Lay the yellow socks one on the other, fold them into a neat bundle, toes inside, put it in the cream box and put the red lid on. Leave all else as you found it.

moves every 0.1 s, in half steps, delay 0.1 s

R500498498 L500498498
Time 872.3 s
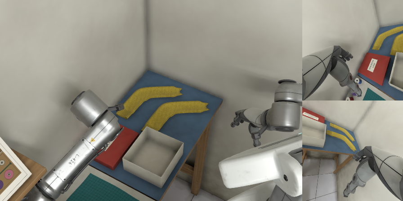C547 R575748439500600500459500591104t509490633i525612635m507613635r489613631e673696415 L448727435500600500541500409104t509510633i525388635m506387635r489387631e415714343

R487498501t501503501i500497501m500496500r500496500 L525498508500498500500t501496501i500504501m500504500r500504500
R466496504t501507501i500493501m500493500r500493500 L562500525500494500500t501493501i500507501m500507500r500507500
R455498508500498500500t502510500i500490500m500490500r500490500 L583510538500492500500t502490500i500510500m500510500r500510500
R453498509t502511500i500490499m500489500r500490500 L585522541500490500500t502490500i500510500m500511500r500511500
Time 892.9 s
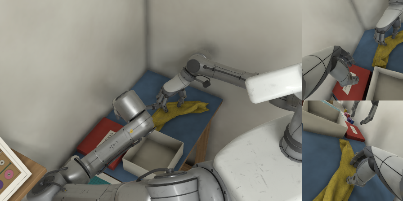C547 R516778501499600499405498470041t514522634i525578635m506579635r489580631e609718459 L474754462500600500533500406042t514479634i525421635m506420635r489419631e433714364

hold
hold
hold
Rt500502500 L502498500
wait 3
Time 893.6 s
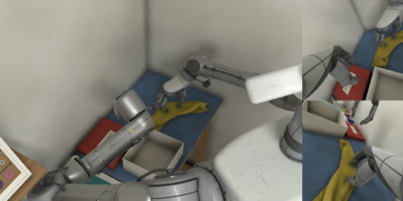C547 R516778501499600499405499470040t514522634i525578636m506579635r489580631e609719459 L474754462500600500533500406042t514479634i525421635m506420635r489419631e433714364

Ri500500501
Rm500500501
R501504496t501504500i500497500m500497500r500497500
R499504496t501505500i500494499m500495500r500496500
R497504495i500493500m500495500r500496500
R495504497t501505500m500495500r500496500
R495504497i500495500m500495500r500496500
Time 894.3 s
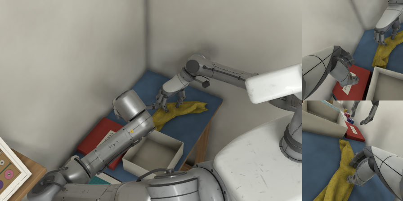C547 R515778501499600499405499470032t514525634i525573636m506574635r489576631e608719459 L474754462500600500533500406042t514479634i525421635m506420635r489419631e433714364

R497504495t501505500i500493500m500495500r500496500
R497504495t501505500i500494500m500495500r500496500
R497504495t501505500i500494500m500495500r500496500
R497506495t501505500i500493499m500495500r500496500
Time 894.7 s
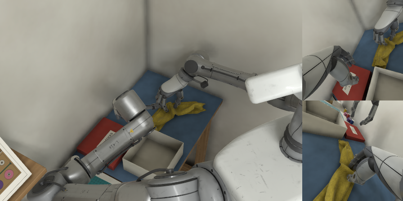C547 R514778501499600499405499470022t515529634i525566636m506568635r489571631e607718459 L474754462500600500533500406042t514479634i525421635m506420635r489419631e433714364

R495506495t501505500i500493499m500495500r500496500
R495506495t501506500i500494500m500495500r500496500
R495506497t501507500i500495500m500495500r500496500
R495506497t501507499i500495500m500495500r500496500
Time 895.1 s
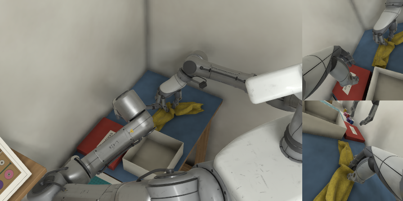C547 R513778500499600499405499470012t515532635i525559636m506562635r489565631e606718459 L474754462500600500533500406042t514479634i525421635m506420635r489419631e433714364

R495506495i500494499m500495500r500496500
R494486492499500506500t500502499i500494499m500495500r500496500
R491452486497500514500m500495500r500496500
R488422481495500521500m500495500r500496500
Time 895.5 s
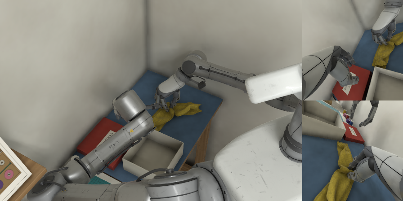C547 R511776499497600499405496470004t516535635i526554635m507556635r489561631e605718459 L474754462500600500533500406042t514479634i525421635m506420635r489419631e433714364

R487412476493500523500t501509498i498497499m500498499r500495500
R483414475490496524500t503524493i496489496m499495497r500493500
R475418474490492526500t504536485i495482491m499491494r500494500
R468424470490490526500t505538483i494479490m499489494
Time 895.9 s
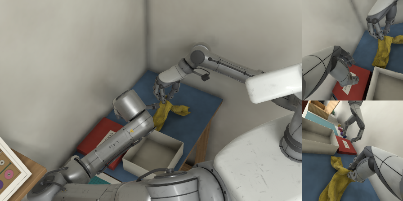C547 R507759494480598493407479469001t516537634i524553635m506554635r489554631e611719459 L474754462500600500533500406042t514479634i525421635m506420635r489419631e433714364

R465430467490488526500t505537482
R460442462490484524500t505536482
R455458456491482520500t505537482i493479489m499488494
R463474465493484513500t505537482
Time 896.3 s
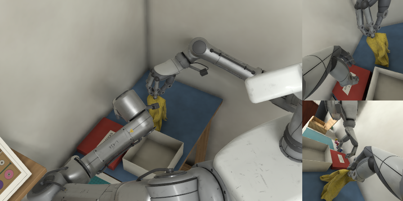C547 R498745487464592484416460462000t517539634i526553635m506554636r489551631e608719459 L474754462500600500533500406042t514479634i525421635m506420635r489419631e433714364

R481488483t505537483
R497496495t504536483
Rt504535483
Rt504535483
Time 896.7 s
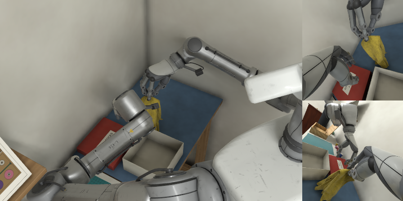C547 R493743483461590480420456459000t517541634i527555636m502552635r489549630e604718459 L474754462500600500533500406042t514479634i525421635m506420635r489419631e433714364

Rt504535483
Rt504535483
Rt504535483
R504500499t504535483
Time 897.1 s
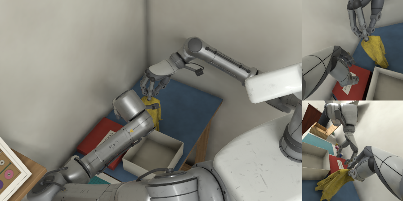C547 R494743483461590480420456459000t517541634i527555636m502552635r489549630e604718459 L474754462500600500533500406042t514479634i525421635m506420635r489419631e433714364

Rt504535483
R502498499t504535483
Rt504535483
Rt504535483
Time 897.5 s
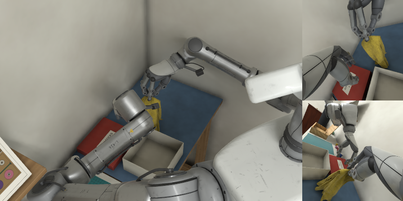C547 R494743484461590480420456459000t517541634i527555636m502552635r489549630e604718459 L474754462500600500533500406042t514479634i525421635m506420635r489419631e433714364

Rt504535483
R502500499t504535483
R508516502t504535483
R513532507t504535483
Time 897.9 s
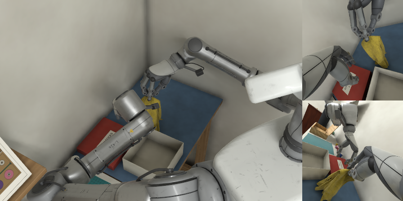C547 R494744484461590480420456459000t517541634i527555636m502552635r489549630e604718459 L474754462500600500533500406042t514479634i525421635m506420635r489419631e433714364

R521538515503504497500t504535483
R531534524504508493500t504535483
R538530530507510489500t504535482
R542528530508510485500t504535482
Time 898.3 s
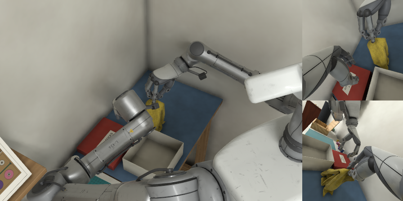C547 R499752488464592483417460461000t517541634i527555636m502552635r489549630e606720458 L474754462500600500533500406042t514479634i525421635m506420635r489419631e433714364

R540534530508510481500t504535483
R536540529509510480500t504535483
R534542529509510478500t504535483
R531540524509508478500t504535483
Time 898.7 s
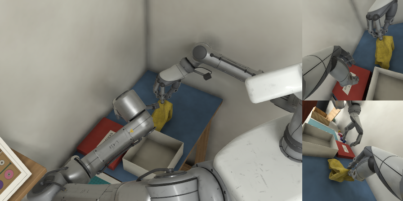C547 R507760495476597491410474466000t517541634i527555636m502552635r489549630e610719459 L474754462500600500533500406042t514479634i525421635m506420635r489419631e433714364

R528540521507508477500t504535483
R524540520507506477500t504535483
R523540518509504478500t504535483
R519536515509504480500t504535483
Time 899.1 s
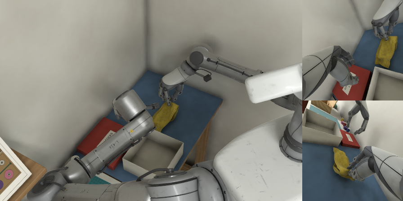C547 R513769500492600497405491469000t517541634i527555636m502552635r489549630e610718460 L474754462500600500533500406042t514479634i525421635m506420635r489419631e433714364

R513522507505502487500t504535483
Rt504535483
R500498498t504535483
Rt504535483
R502498499500500498500t504534483i492478489r500502501 Lt500502500i500497500m500498500r500498500
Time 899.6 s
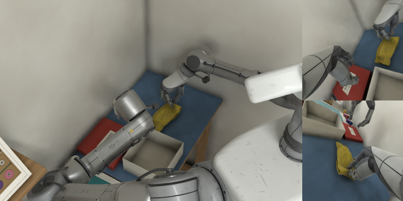C547 R516774502500600500405500470000t517541634i527555636m502552635r489549630e608717460 L474754462500600500533500406042t514479634i525421635m506420635r489419631e433714364

R506498499501500496500t502523489i495488494m504498497r500509502 Lt499505500i500494500m500494500r500495500
R508496500503500495500t499499498i499508500m504515501r500519502 Lt499509500i500491500m500491500r500491500
R508492500503500495500t497482500i499521500m502522501r499526502 Li500493500m500492500
R510486502501500494500t496477501i500522500m501520500r500523499
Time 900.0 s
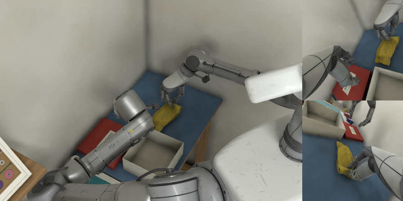C547 R517774502502600501405502470000t517542633i525558636m505557635r489558632e609717460 L474754462500600500533500406052t513483634i525415635m506415635r489414631e433714364

R508460502501502496500t497479501i499520499m501516500 L504498501500502500500i500498500
R508436502500508498500t499492500i499509499 L509500504500506500500
R513442507500528502500t500499500m500504500 L525500516502516500500
R521464515499550504500 L542502530502530500500
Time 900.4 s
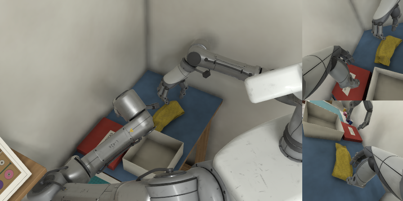C547 R518766503505600502404505473045t513519634i525581635m507580635r489581631e611714462 L475754463500600500531500405061t512488634i525411635m507410635r489410631e433714364

R528482519499564504500i500499500 L555504544502540500500
R532490520501572506500 L562506550502546500500
R540494514501574504500 L566512552502548500500
R551496502501572504500 L568516553504552499500e521480558
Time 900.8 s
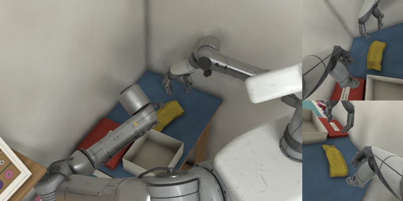C547 R523761507502600499401502516044t514521634i524581635m506581635r489581631e620719459 L485755471500600501505501400061t512488634i525410635m507410635r489410631e435712372

R565494487503570503500 L571528556504554499500
R578494475502568500500 L575538559504556499500
R583494468500562500500 L573544556503554497500
R578496467500550498500 L562546550503546497500
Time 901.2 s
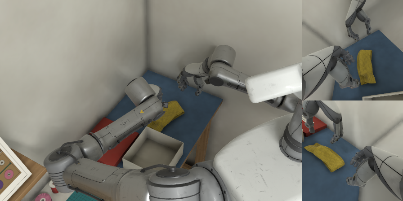C547 R536759505499600500422500563044t514521634i524580635m506581635r489581631e630730448 L500762483500600502466502406061t512488634i525410635m506410635r489410631e441709385

R557498474500536498500 L543548537502532499500
R535500482500522498500 L526548521502520499500
R515500489499510498500 L512546509502510499500
R503498495 L504542501
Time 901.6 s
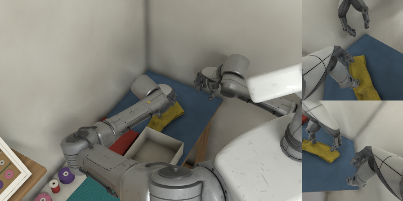C547 R548759501499600500443499582044t514521634i524580635m506581635r489581631e637736439 L510772492502600502444503417061t512488634i525410635m506410635r489410631e449707395

R500498498500500498500 L500526498
R500498498
hold
hold
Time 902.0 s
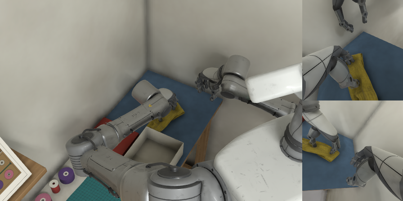C547 R549759500500600500444500583044t514521634i524580635m506581635r489581631e637737439 L510777492502600503442504418061t512488634i525410635m506410635r489410631e452710395

hold
hold
R499498498
R497498497
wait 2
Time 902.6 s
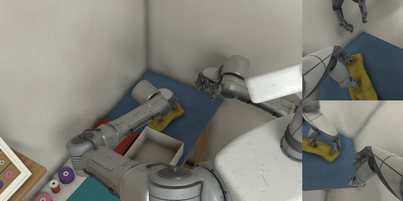C547 R549759500500600500444500583044t514521634i524580635m506581635r489581631e636737439 L510778492502600503443504418061t512488634i525410635m506410635r489410631e452710395

Lt500501500
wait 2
L499504496t500500501m500499501
L500504498t501496500i500504500m500503500r500504500
L502504500t501495500i500505500m500505500r500505500
L502504500i500505500m500505500r500505500
L503504503t501495500i500505500m500505500r500505500
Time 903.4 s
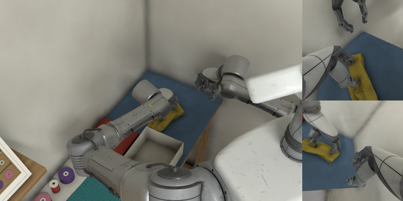C547 R549759500500600500444500583044t514521634i524580635m506581635r489581631e636737439 L510778493502600503443504418057t512487634i525414635m507414635r489414631e452710396

L503504503i500505500m500505500r500505500
L503504503t501495500i500505500m500505500r500505500
L504504501i500505500m500505500r500505500
L504504501t501495500i500505500m500505500r500505500
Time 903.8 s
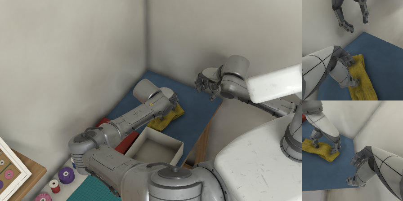C547 R549759500500600500444500583044t514521634i524580635m506581635r489581631e636737439 L511778494502600503442504418050t513485634i525419635m507419635r489420631e453710397

L503504503t501495500i500505500m500505500r500504500
L505504503t501495500i500505500m500505500r500504500
L503504503t501495500i500505500m500505500r500504500
L503504503t501495500i500505500m500505500r500504500
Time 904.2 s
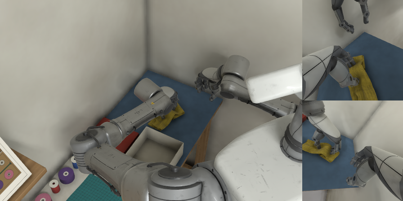C547 R549759500500600500444500583044t514521634i524580635m506581635r489581631e636737439 L512778495502600503443504418042t513483634i525424635m507425635r489425631e454710398

L503504503t501494500i500505500m500505500r500504500
L503506503i500505500m500505500r500504500
L503506503t501494500i500505500m500505500r500504500
L504506501t501494500i500505500m500505500r500504500
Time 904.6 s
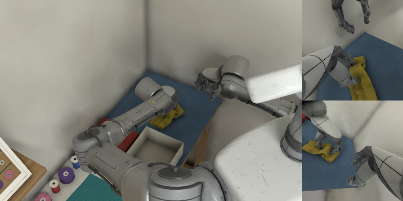C547 R549759500500600500444500583044t514521634i524580635m506581635r489581631e636737439 L513778496502600503443504418034t514480634i525430636m507430635r489430631e455709399

L504506501t501494500i500505500m500505500r500504500
L503506503t501493500i500506500m500505500r500504500
L503506503t501493500i500506500m500506500r500504500
L504506501t500497500i500506500m500506500r500505500
